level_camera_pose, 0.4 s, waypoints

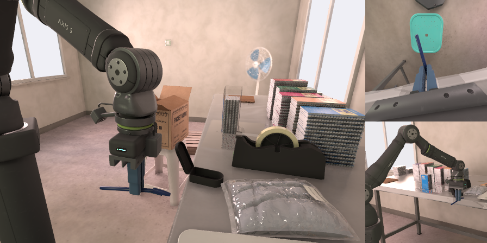R -90 247 354, -5 100 2, 20 -1 98, 7. Camera 275, 0 30 95, 100 0 0
R477562338495600502520499598007

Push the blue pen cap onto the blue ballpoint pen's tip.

R478569338494600502520499598000
